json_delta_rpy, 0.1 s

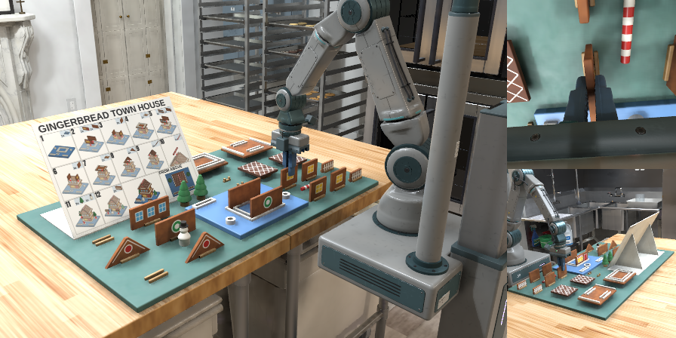R 451 5 970, 0 0 -100, -100 -2 0, 7. Base. Camera -483 1089 1547, 66 -66 -37, -71 -71 0

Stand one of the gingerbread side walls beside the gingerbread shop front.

{"arm": {"position": {"x": -1.8, "y": 5.3, "z": 14.6}, "rotation": {"roll": 0.0, "pitch": 0.0, "yaw": 3.3}}}
